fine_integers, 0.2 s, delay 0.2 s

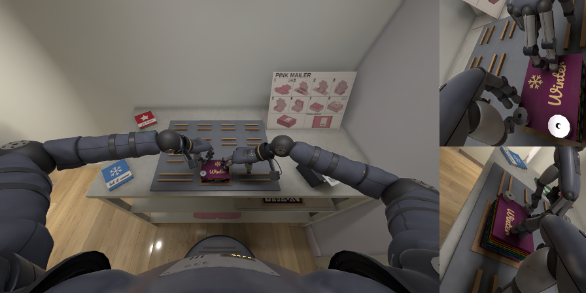R 431 -71 61, 3 16 -99, 17 97 16, 96, tips 16 -9 124, 24 103 125, 6 103 125, -10 40 66, -21 39 59. L 473 67 75, 1 0 -100, -64 77 -1, 13, tips 3 -40 120, 24 -68 126, 6 -68 125, -10 -40 63, -21 -39 57. Base. Head 0 52. Camera 125 0 615, 61 0 -79, 0 -100 0
43106,-7146,6061,2717,31033,2476,9600,1552,-866,12412,2407,10265,12491,603,10321,12513,-1016,3999,6611,-2124,3896,5936,47347,6714,7453,-10737,29427,-77,1320,312,-4005,11960,2387,-6820,12561,599,-6831,12538,-982,-3966,6282,-2139,-3893,5665,0,0,0,-10,9092

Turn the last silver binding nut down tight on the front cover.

43047,-7254,5712,2758,31110,2222,9420,1557,-880,12414,2379,10265,12469,603,9821,12613,-1021,4002,6622,-2086,3900,5938,46885,6857,6886,-10844,29496,37,3789,1641,-2073,12461,2356,-7161,12553,593,-7121,12546,-982,-4066,6582,-2110,-3900,5911,-5,-1,-1,-7,9070
